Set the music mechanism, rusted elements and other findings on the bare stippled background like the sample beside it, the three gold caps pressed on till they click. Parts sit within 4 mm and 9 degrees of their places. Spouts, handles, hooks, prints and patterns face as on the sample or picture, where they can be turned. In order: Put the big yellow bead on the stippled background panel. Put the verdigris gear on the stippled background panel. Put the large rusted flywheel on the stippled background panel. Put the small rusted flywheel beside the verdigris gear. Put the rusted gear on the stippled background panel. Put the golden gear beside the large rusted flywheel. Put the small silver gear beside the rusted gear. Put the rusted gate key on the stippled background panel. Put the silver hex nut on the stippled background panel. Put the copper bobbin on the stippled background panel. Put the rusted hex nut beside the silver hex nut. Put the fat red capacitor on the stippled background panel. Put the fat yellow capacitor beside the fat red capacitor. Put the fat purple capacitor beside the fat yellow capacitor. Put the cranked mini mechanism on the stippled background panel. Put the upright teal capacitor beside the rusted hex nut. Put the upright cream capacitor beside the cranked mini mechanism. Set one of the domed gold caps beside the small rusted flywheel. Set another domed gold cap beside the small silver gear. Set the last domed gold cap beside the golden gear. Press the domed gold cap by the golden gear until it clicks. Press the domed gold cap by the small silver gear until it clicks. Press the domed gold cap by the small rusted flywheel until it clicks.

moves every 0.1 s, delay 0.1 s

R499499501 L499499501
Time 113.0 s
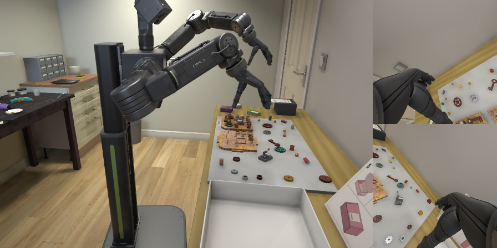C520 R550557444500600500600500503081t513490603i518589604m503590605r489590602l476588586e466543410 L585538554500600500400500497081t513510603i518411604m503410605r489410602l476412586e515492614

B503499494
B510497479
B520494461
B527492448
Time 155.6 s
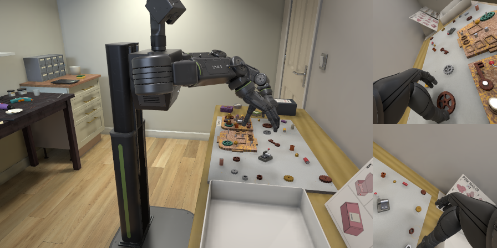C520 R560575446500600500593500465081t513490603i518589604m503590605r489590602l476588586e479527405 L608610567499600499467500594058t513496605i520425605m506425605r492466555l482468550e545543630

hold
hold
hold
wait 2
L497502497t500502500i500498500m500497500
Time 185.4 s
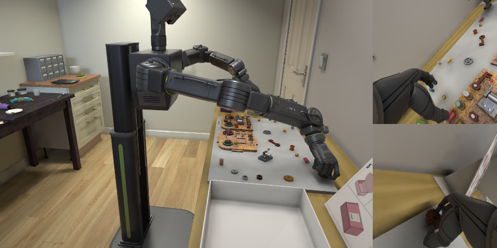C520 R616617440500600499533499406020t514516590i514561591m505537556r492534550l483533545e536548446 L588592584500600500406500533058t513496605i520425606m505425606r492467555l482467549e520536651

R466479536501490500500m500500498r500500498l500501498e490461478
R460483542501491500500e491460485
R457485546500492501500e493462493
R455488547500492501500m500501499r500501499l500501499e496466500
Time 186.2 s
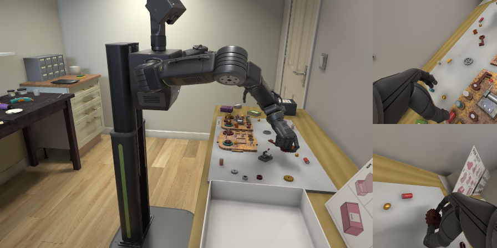C520 R589607470501600500551499414020t514517591i514561592m505538553r492535548l482534543e532524443 L588592584500600500406500533058t513496605i520425606m505425606r492467555l482467549e520536651

R455495549500493501500e506471532
R455496549500494501500e506473537
R455498548500494501500e506477540
R456499548500493501500e507485539
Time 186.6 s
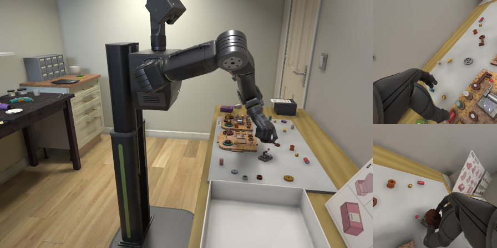C520 R575606487501600500558499418020t514517591i514561592m505538553r491535547l482535543e534514454 L588592584500600500406500533058t513496605i520425606m505425606r492467555l482467549e520536651

R456500548500493501500e507491537
R455501549500492501500e507495538
R456502548501492501500e506497542
R457504547501491501500
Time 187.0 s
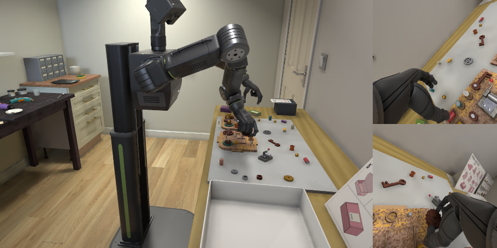C520 R560606504501600500565499424020t514517590i514561592m505538553r491535547l482535543e537511468 L588592584500600500406500533058t513496605i520425606m505425606r492467555l482467549e520536651

R461506543501491501500e507511536
R465508538500491500500e507514532
R473510529500491500500
R481512520501491500500
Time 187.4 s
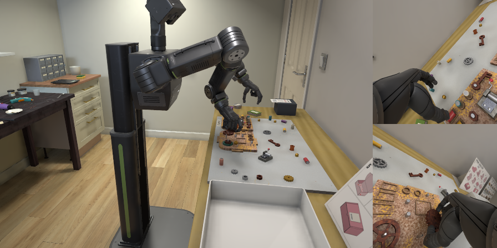C520 R549609517501600500573499431020t514517590i514561592m505538553r491535547l482535543e539515480 L588592584500600500406500533058t513496605i520425606m505425606r492467555l482467549e520536651

R488511511501493500500
R494507505
hold
hold
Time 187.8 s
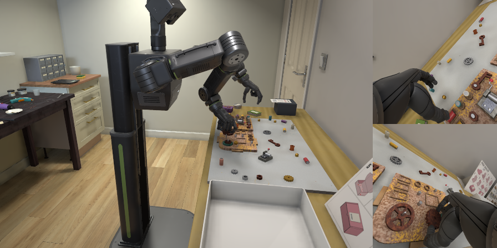C520 R546612521501600500577500436020t514517591i514561592m505538553r491535547l482535543e540517483 L588592584500600500406500533058t513496605i520425606m505425606r492467555l482467549e520536651

hold
R499500498
R498500497
R498501497
R498501497
R499502497
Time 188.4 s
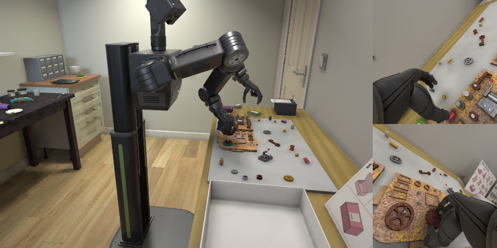C520 R546612520501600500577500436020t514517590i514561592m505538553r491535547l482535543e540517483 L588592584500600500406500533058t513496605i520425606m505425606r492467555l482467549e520536651

R499502498
R499502499
R499503499
R499505499
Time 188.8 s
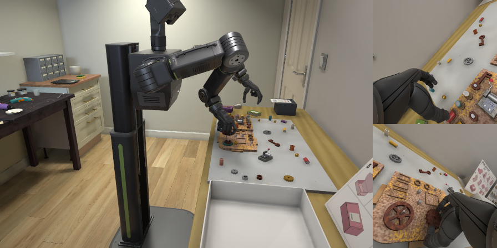C520 R546613520501600500577500436020t514517590i514561592m505538553r491535547l482535543e540518483 L588592584500600500406500533058t513496605i520425606m505425606r492467555l482467549e520536651

R499507499
R499510499
R499512499e504513500
R499512500
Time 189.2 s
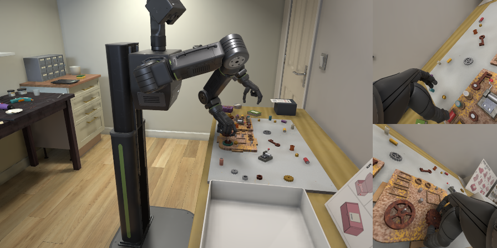C520 R546615519501600500577500436020t514517590i514561592m505538553r491535547l482535543e541520483 L588592584500600500406500533058t513496605i520425606m505425606r492467555l482467549e520536651

R499509500
R499505500500500500500
R499502499
hold
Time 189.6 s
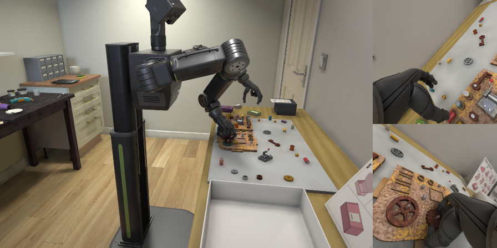C520 R546619520501600500577500436020t513517590i514561592m505538553r491535547l482535543e542523483 L588592584500600500406500533058t513496605i520425606m505425606r492467555l482467549e520536651

hold
R499501499t501504500i501495499
Rt500501500i500500501
Rt500499500i500501500
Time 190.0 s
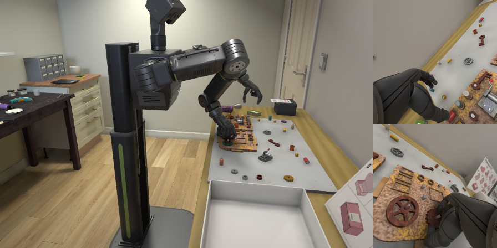C520 R546619519501600500577500436021t514516591i514561591m505538553r491535547l482535543e542523483 L588592584500600500406500533058t513496605i520425606m505425606r492467555l482467549e520536651

R499500499t500498500i500502500
R499494498t499497500i499502500
R501486495500498500500t498497500i499503500
R506480484500496500500t499495500i499506500m500499503r500500502l500498502
R513479470500494500500t500497500m500499506r500499503l500499502e492474467
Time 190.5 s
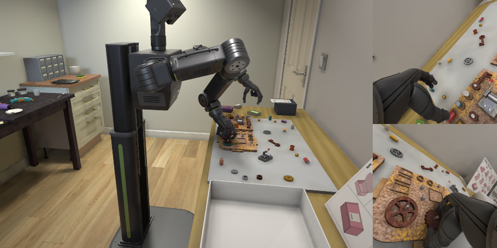C520 R546618519500600500577500436025t513513591i513564591m505538553r491535547l482535543e541522482 L588592584500600500406500533058t513496605i520425606m505425606r492467555l482467549e520536651

R520483455500494500500i500503500m500499506r501498504l500498505e489473456
R525487446500494500500m500500505r500499505l500500503e486477447
R527492441500495500500m500500504e484491435
R527495440500495500500r500501503l501500501e481497433
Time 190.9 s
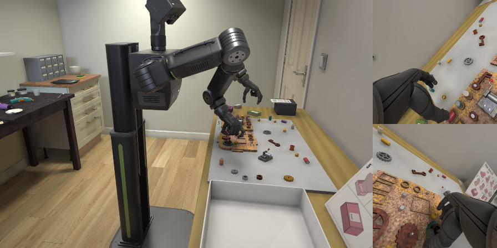C520 R553611504500600500582500442030t513510591i513569591m505536560r492534553l481534547e537513463 L588592584500600500406500533058t513496605i520425606m505425606r492467555l482467549e520536651

R527498439500496500500r500500502l501500501e478500436
R527498440500496500500l500500501e474507436
R528499440500496499500l500500501e469519431
R528501439499496499500e465530431
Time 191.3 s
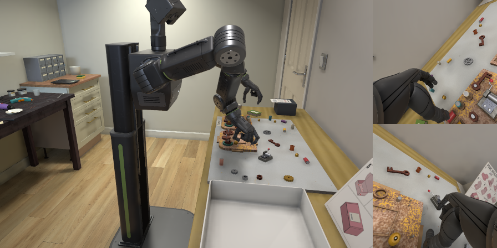C520 R563610484500600501585501447030t513510591i513569591m505536562r492534555l482534548e528515440 L588592584500600500406500533058t513496605i520425606m505425606r492467555l482467549e520536651

R528503438499496499500e462535437
R527504438500496500500l500500501e460536445
R527504439500496499500e461537454
R527504440500496499500e463535463
